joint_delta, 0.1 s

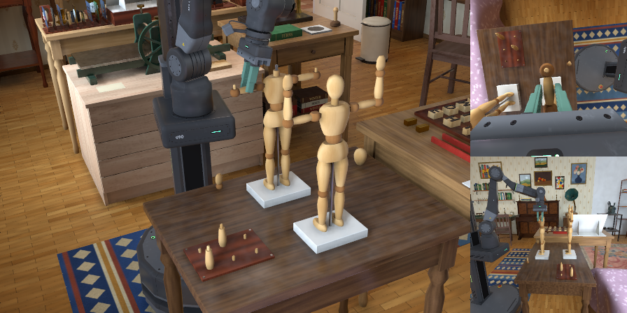R joints -26 23 85 -15 76 110, 508 90 1105, 5 -26 -97, -98 -18 0, 23. Torso joints 466. Base. Camera 1894 -256 1638, -87 19 -46, 24 97 -5

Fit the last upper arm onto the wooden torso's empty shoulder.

R500500500500500500508 B500500500
